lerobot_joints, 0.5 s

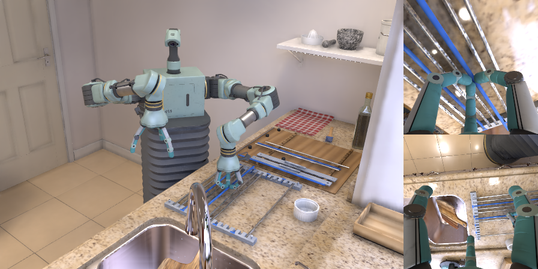R joints 109 29 -85 78 -127 136 88, 548 -177 491, 0 1 -100, -5 100 1, 142, tips 0 -82 147, 71 41 147, -71 41 147. L joints 101 21 -111 86 -108 89 76, 557 111 279, 4 4 -100, 76 65 6, 3, tips 0 15 132, 6 -3 132, -6 -4 132. Torso joints 369. Base. Camera 1805 -366 1128, -87 25 -42, 27 96 2
{"right_j1.pos": 108.7, "right_j2.pos": 29.1, "right_j3.pos": -84.8, "right_j4.pos": 78.2, "right_j5.pos": -127.2, "right_j6.pos": 135.5, "right_j7.pos": 88.3, "right_grip.pos": 100, "right_thumb_x.pos": 0.0, "right_thumb_y.pos": -81.8, "right_thumb_z.pos": 146.7, "right_index_x.pos": 70.7, "right_index_y.pos": 40.8, "right_index_z.pos": 146.7, "right_middle_x.pos": -70.7, "right_middle_y.pos": 40.8, "right_middle_z.pos": 146.7, "left_j1.pos": 100.7, "left_j2.pos": 21.5, "left_j3.pos": -110.8, "left_j4.pos": 86.1, "left_j5.pos": -108.2, "left_j6.pos": 89.0, "left_j7.pos": 76.4, "left_grip.pos": 2, "left_thumb_x.pos": 0.0, "left_thumb_y.pos": 15.0, "left_thumb_z.pos": 132.0, "left_index_x.pos": 5.7, "left_index_y.pos": -3.3, "left_index_z.pos": 132.2, "left_middle_x.pos": -6.2, "left_middle_y.pos": -3.7, "left_middle_z.pos": 131.8, "t1.pos": 369.1, "forward.pos": 0.0, "left.pos": 0.0, "turn_left.pos": 0.0}

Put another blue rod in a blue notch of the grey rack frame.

{"right_j1.pos": 108.7, "right_j2.pos": 29.1, "right_j3.pos": -84.8, "right_j4.pos": 78.3, "right_j5.pos": -127.2, "right_j6.pos": 135.6, "right_j7.pos": 88.4, "right_grip.pos": 100, "right_thumb_x.pos": 0.0, "right_thumb_y.pos": -81.8, "right_thumb_z.pos": 146.7, "right_index_x.pos": 70.7, "right_index_y.pos": 40.8, "right_index_z.pos": 146.8, "right_middle_x.pos": -70.7, "right_middle_y.pos": 40.8, "right_middle_z.pos": 146.8, "left_j1.pos": 99.1, "left_j2.pos": 21.7, "left_j3.pos": -110.8, "left_j4.pos": 86.4, "left_j5.pos": -109.2, "left_j6.pos": 87.4, "left_j7.pos": 77.6, "left_grip.pos": 0, "left_thumb_x.pos": 0.0, "left_thumb_y.pos": 9.9, "left_thumb_z.pos": 129.2, "left_index_x.pos": -1.0, "left_index_y.pos": 0.6, "left_index_z.pos": 126.5, "left_middle_x.pos": 0.4, "left_middle_y.pos": 0.4, "left_middle_z.pos": 126.9, "t1.pos": 369.1, "forward.pos": 0.0, "left.pos": 0.2, "turn_left.pos": 0.0}
